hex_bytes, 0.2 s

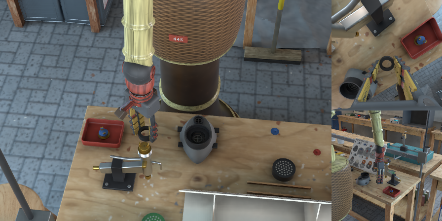R -109 1341 952, 0 100 0, -75 0 66, 45. Camera 1405, -3 79 61, 100 4 0

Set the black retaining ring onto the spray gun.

8397C25718038027A3BA9
